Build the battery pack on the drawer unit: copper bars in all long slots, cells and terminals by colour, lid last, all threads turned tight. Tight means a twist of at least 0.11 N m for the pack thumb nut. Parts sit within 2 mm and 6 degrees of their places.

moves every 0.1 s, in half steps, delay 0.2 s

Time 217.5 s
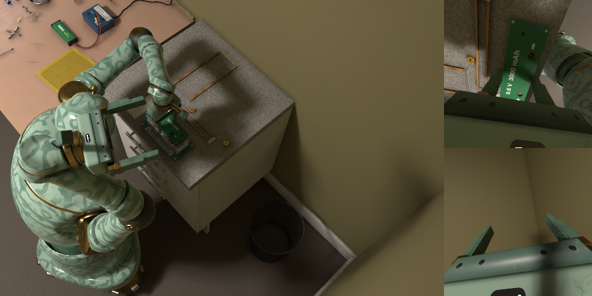C563 R473693357595489529529503404110e457760339 L462859455500600500427500432059e439824520

L498504501
L497506499
hold
hold
hold
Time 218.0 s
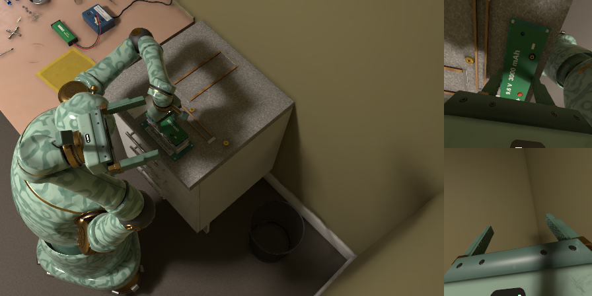C563 R473693357595489529529503404110e457760339 L462861455500600500427500432059e439825520

L500506500
L500512500
L498510501
L498506501
hold
L500500500500500500510
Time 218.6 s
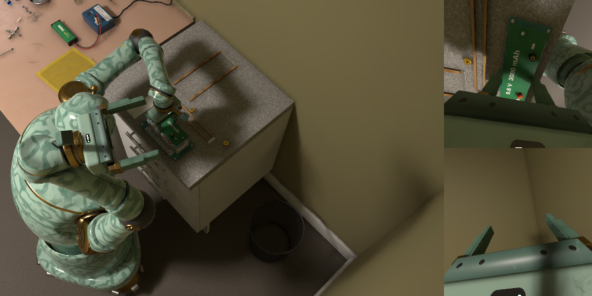C563 R473693357595489529529503404110e457760339 L463863455500600500427500432059e438827520

L500500500500500500509
hold
L497500499
L497496499
L500484500500498500500
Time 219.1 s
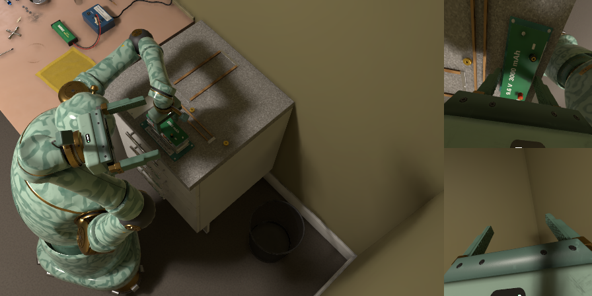C563 R473693357595489529529503404110e457760339 L463863455500600500427500432068e438827520

L504474505500492500500
L511478513500476500500
L518490524500460500464
L527498533500442500500
L534500542500428500500e487520511
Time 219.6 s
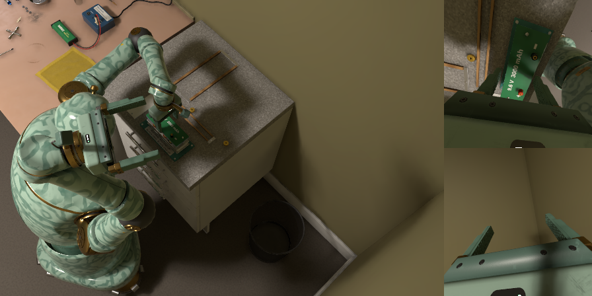C563 R473693357595489529529504404110e457760339 L464859456500600500433500426068e438825520

L535500546500420500500e485518511
L535500546500418500500
L537500545502420499500
L538502547501420497500e488498508
L538512547501420497500
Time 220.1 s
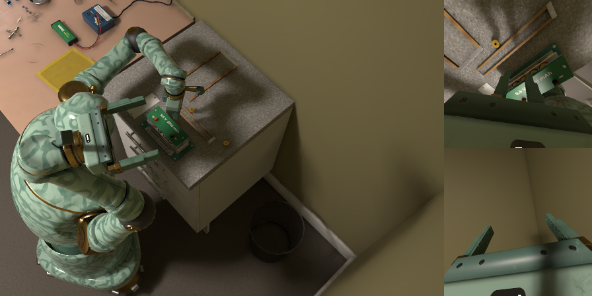C563 R473693357595489529529504404110e458760339 L472859467499600499492499400032e434828523

L535524544500422500500
L528536537500434500500e493516504
L522542529501450497500e491518505
L514538517501470497500
L506532506500488500500
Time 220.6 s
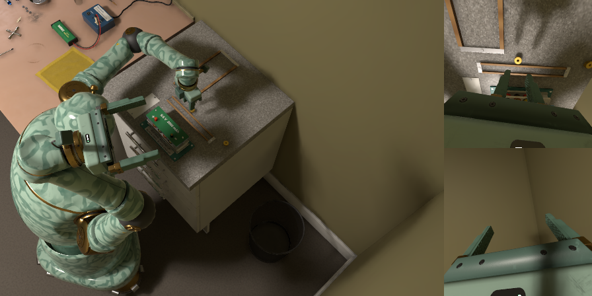C563 R473693357595489529529503404110e458760339 L482864479499600499559500419032e431831525

L501518502500496500500
hold
hold
hold
L499518498500500500497
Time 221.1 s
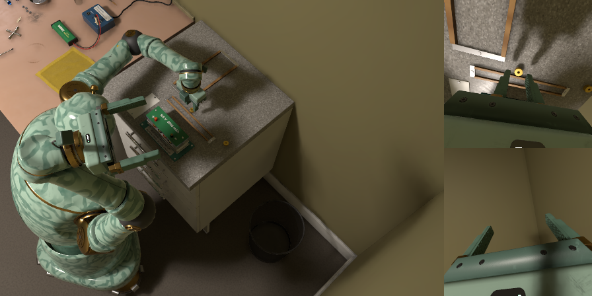C563 R473693357595489529529503404110e458760339 L484871481500600500570500429032e430835526

L501534496
L499534496
L499522498
L497510499
L498504501
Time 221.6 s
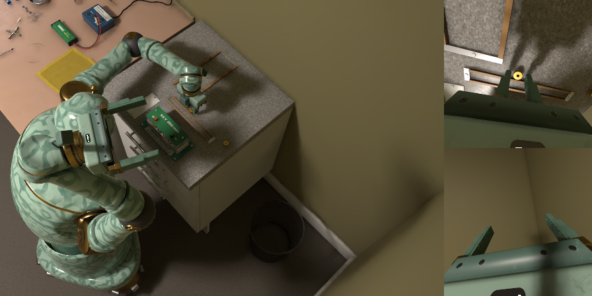C563 R473693357595489529529503404110e458760339 L484877481500600500570500429029e430838525

hold
hold
L499498498500500500482
hold
hold
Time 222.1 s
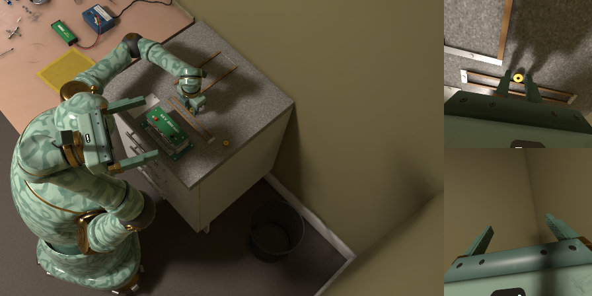C563 R473693357595489529529503404110e458760339 L484878481500600500570500429029e430839526

hold
L498496501
L496482499
L491462497500498500500
L474436491500494500500
L453420485500490500500
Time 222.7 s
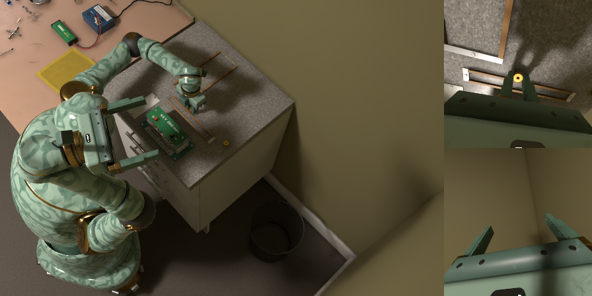C563 R473693357595489529529503404110e458760339 L484876481500600500570500429019e430838526

L430426478500484500500
L414440474500480500500e475468514
L407460470499480503500e473478515
L407476470499480503500
L423482476499484503500
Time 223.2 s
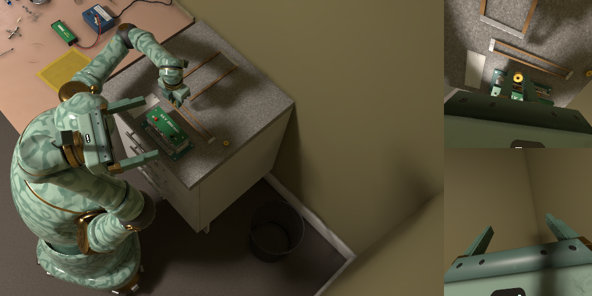C563 R473693357595489529529503404110e458760339 L467858475501600500579499439019e426829528

L440484481499488503500
L463490489499492503500
L484496495
L495500497
L497500499
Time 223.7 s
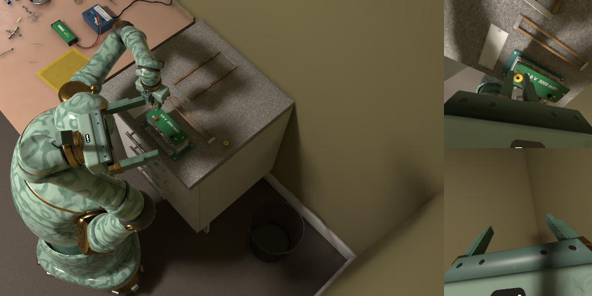C563 R473693357595489529529503404110e458760339 L452855471500600500586500448019e422828530

hold
hold
L497510499
L497520499
L498520501
L498514501
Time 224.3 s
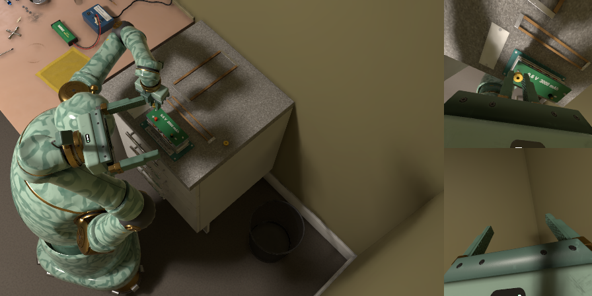C563 R473693357595489529529503404110e458760339 L451856470500600500586500448019e422829530

L498510501
L500508500
L500508500
L499508498
hold
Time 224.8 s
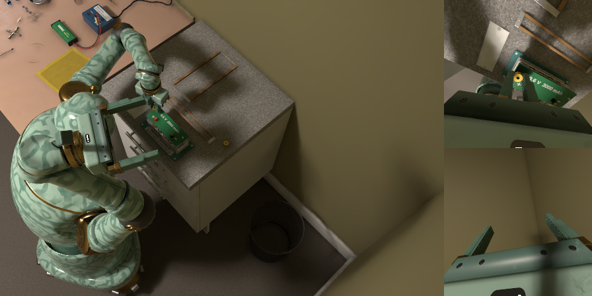C563 R473693357595489529529503404110e458760339 L451860471500600500586500448019e421831531

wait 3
L500504500
L500502500
L500504500
L500506500
L500508500
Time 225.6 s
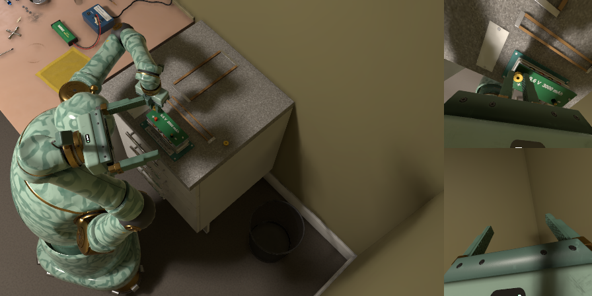C563 R473693357595489529529503404110e458760339 L451860470500600500586500448019e421831531

hold
hold
L500502500
L500498500
L501500502
L500502500
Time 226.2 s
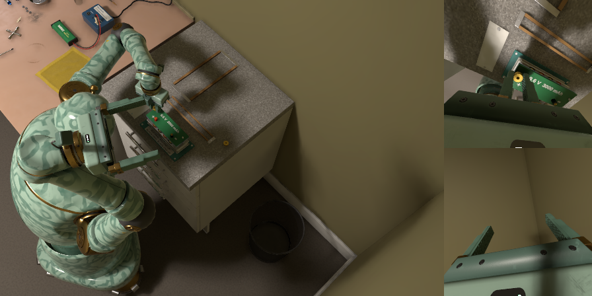C563 R473693357595489529529503404110e458760339 L451860470500600500586500448019e421831531

L498504501
hold
hold
L496502501
L496502499
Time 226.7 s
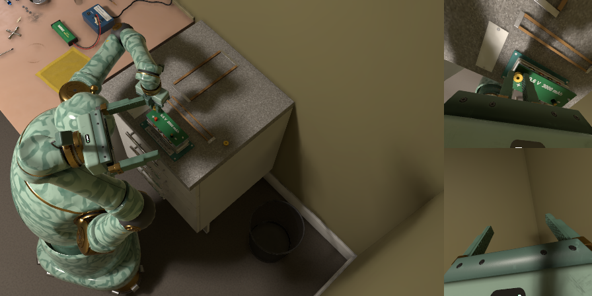C563 R473693357595489529529504404110e458760339 L451860471500600499586499448019e421831531

hold
L497502499501500502490
hold
hold
L499502498
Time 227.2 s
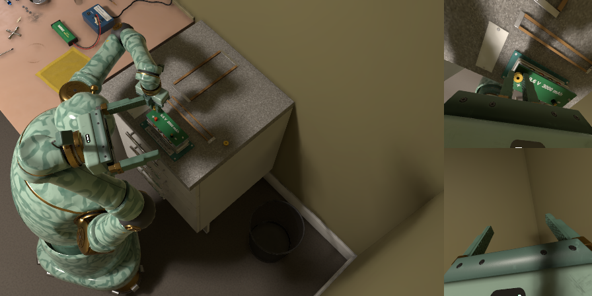C563 R473693357595489529529503404110e458760339 L451860471500600500586500449018e421831531

L500502500
hold
L498502501
L496504501
hold
hold
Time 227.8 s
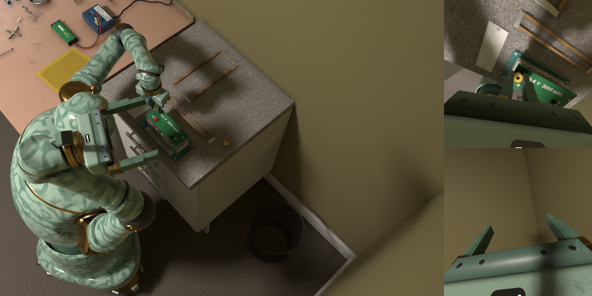C563 R473693357595489529529504404110e458760339 L451860470500600500586500448018e421832531

hold
L496502501500548500500
L498502501500598500500
L496500501503616501500
L496498501502618499500
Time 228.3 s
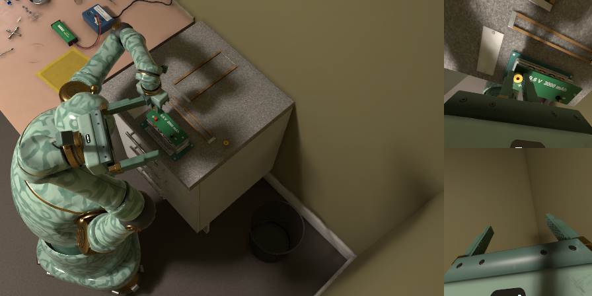C563 R473693357595489529529504404110e458760339 L452861470501600499571499430018e420831531

L496498501502618499500
L494498502502618499500
L494498502502618499500
L495498504503620501500
L495498504503618501500
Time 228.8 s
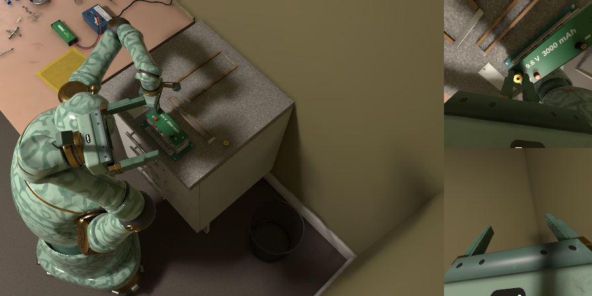C563 R473693357595489529529504404110e458760339 L452861470501600499471499404018e418826532

L495498504502618499500
L495498504502618499500
L495498504502618499500
L495498504504620499500
L497498503504618499500
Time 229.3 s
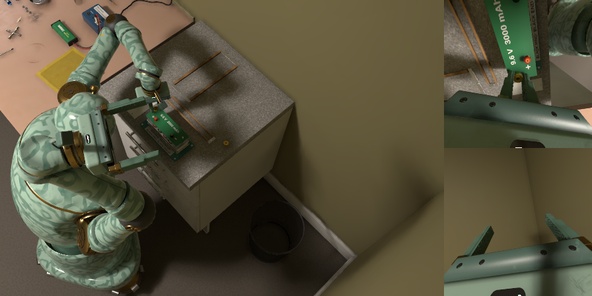C563 R473693357595489529529504404110e458760339 L452861470501600499402500482018e416821532

L497496503502618499500
L497494503502618499500
L497492503502618499500
L497492503502610499500
L497492503502570499500
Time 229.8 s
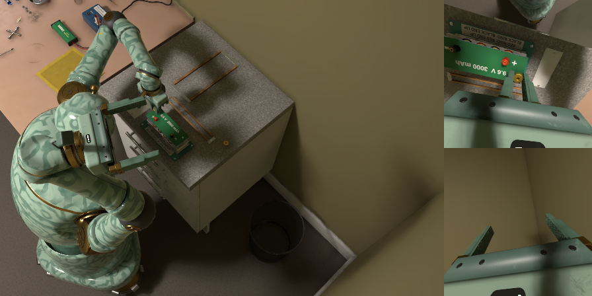C563 R473693357595489529529504404110e458760339 L451861470500600499438501579018e415818532

L497492503502528499500
hold
hold
L497496503502500499510
L497498503502492499508
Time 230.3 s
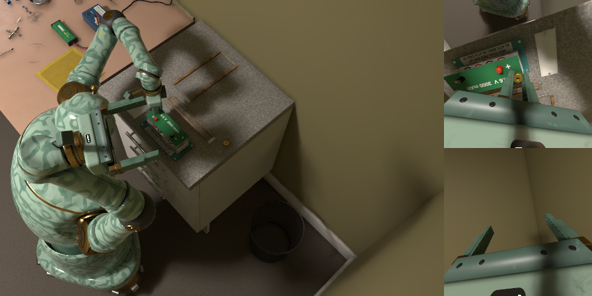C563 R473693357595489529529504404110e457760339 L451861470500600499477501597018e415816532

L497498503502454499500
L500500500500412500500
L499500498500394500500
L500500500500390500500
L500498500500388500500
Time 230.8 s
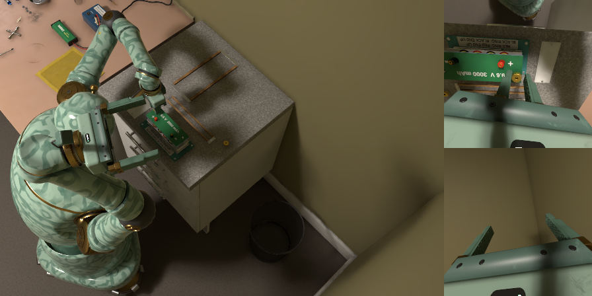C563 R473693357595489529529503404110e458760339 L451861471500600499438501578026e415817532

L498498501498388501500
L498500501498390501500
L499500498500390500500
L499498498500388500500
L500498500500388500500
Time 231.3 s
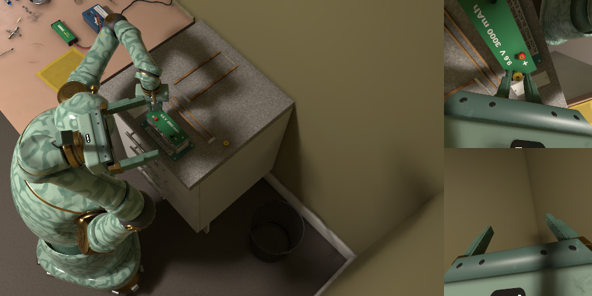C563 R473693357595489529529503404110e458760339 L451861471500600499401500487026e416821532

L498500501498390501500
L500500500500390500500
L500500500500388500500
L499498498500388500500
L497498499500390500500
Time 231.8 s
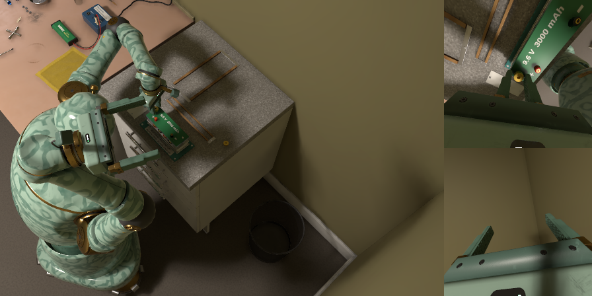C563 R473693357595489529529503404110e458760339 L451861471500600500461500408026e418825532

L498500501500390500500
L500500500500390500500
L499500498498390501500
L499498498498390501500
L498498501500388500500
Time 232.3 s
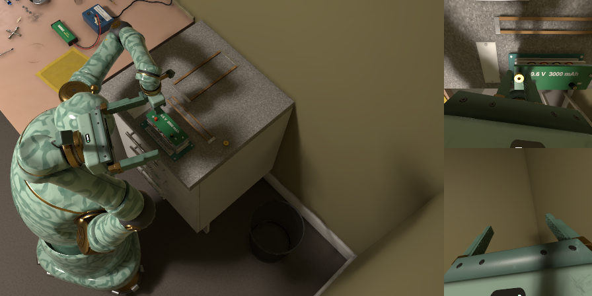C563 R473693357595489529529503404110e458760339 L451861471500600500559500419026e420830531

L498500501500390500500e505510496
L497500499500390500500e502500499
L500500500498388501500
L500498500498390501500e500500500
L500500500499390503500
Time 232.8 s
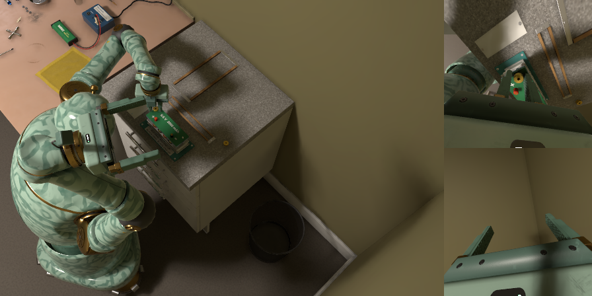C563 R473693357595489529529503404110e458760339 L451861471501600500600499509026e421833531

L498498501501396502489
L497498499500436500500
L499498498500476500500
hold
L500500500500508500500
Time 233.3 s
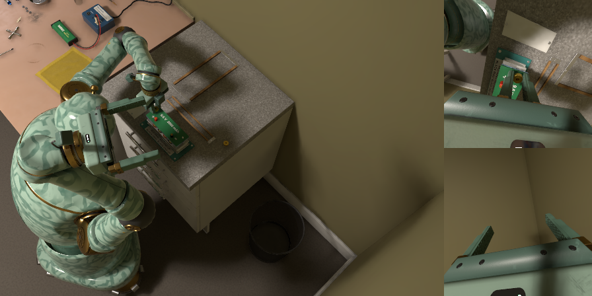C563 R473693357595489529529503404110e457760339 L451861471500600500562500578019e422835530

L500500500499550498495
L500500500500594500500
L498500501502614499500
L498500501502616499500
L497500499502616499500
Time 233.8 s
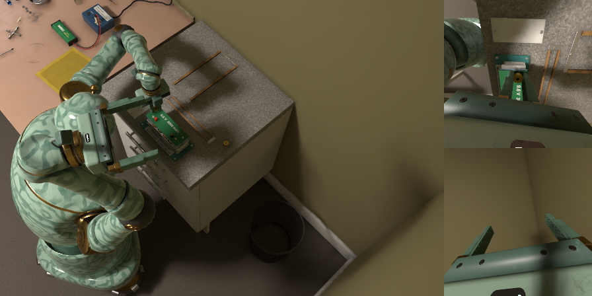C563 R473693357595489529529503404110e458760339 L451861471500600499590500543018e421833530

L497500499502616499500
L496500499500618500500
L496500499500618500500
L496500499502618499500
L494500500502618499500
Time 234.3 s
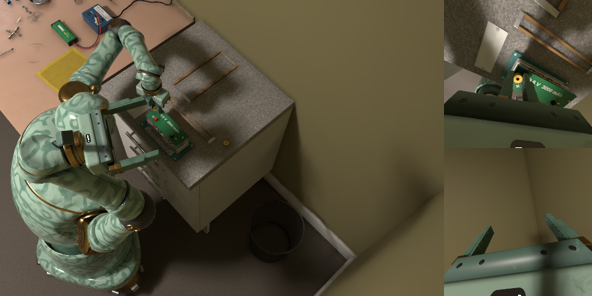C563 R473693357595489529529504404110e458760339 L452861471500600499580499440018e419827532

L494500500501616502500
L494500500501616502500
L492500502503618501500
L492500502502618499500
L492500502503616501500
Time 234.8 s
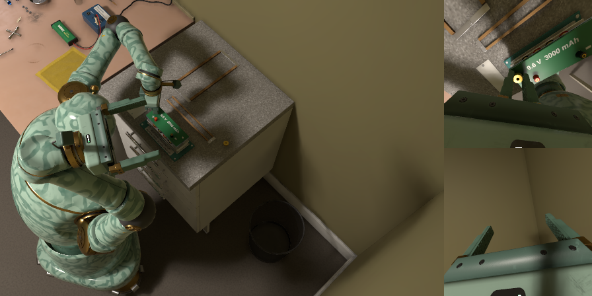C563 R473693357595489529529504404110e457760339 L452861470501600499483499401018e417823532

L493500504503616501500
L493500504503618501500
L495500504503616501500
L495500506503616501500
L495500506502616499500
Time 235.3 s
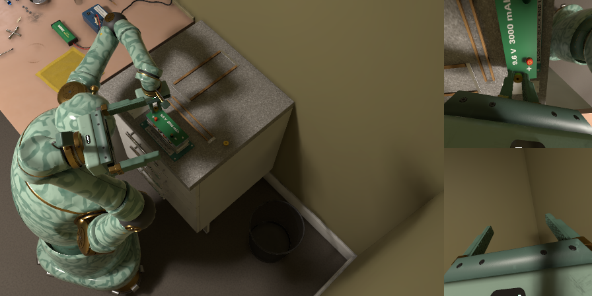C563 R473693357595489529529504404110e457760339 L452861470501600499405500470018e416819532

L495500506502616499500
L497500505502616499500
L497500505504618499500
L497500505504618499500
L497500505502616499500
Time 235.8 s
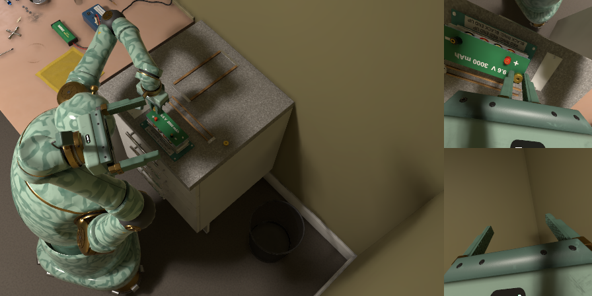C563 R473693357595489529529504404110e457760339 L451861470500600499429501570018e414817532

L499500504502608499500e495484497
L499500504502568499500
L499500503502526499500
hold
hold
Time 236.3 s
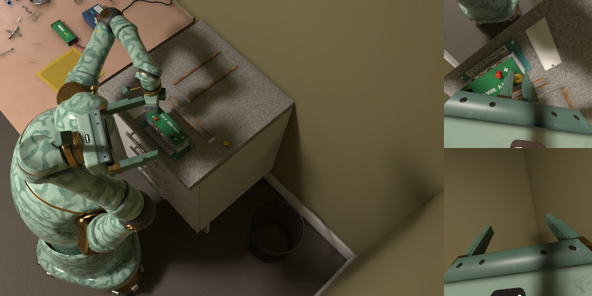C563 R473693357595489529529504404110e458760339 L451861470500600499506501600018e413813532

L498500501500500500500
hold
hold
hold
L500500500500500500500
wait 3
L498500501500500500510
L498500501500500500508
hold
hold
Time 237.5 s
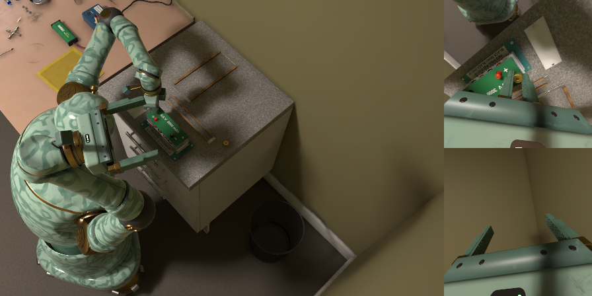C563 R473693357595489529529503404110e458760339 L451861470500600499507501600020e413813532

L499498498
L500498500502468499500
L501498502502420499500
L499500503500392500500
L498500501498384501500
L499500498498384501500
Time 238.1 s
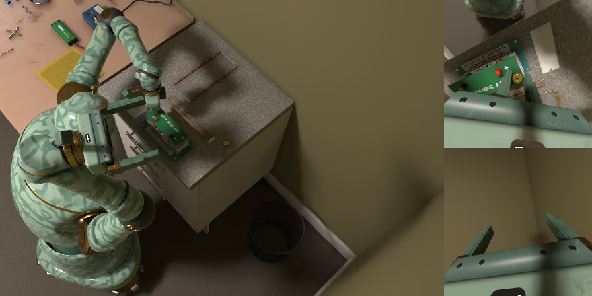C563 R473693357595489529529503404110e458760339 L451861470501600500480500598026e414814532

L499498498498384501500
L500498500500382500500
L498500501500384500500
L500500500500384500500
L500498500498384501500e502506499
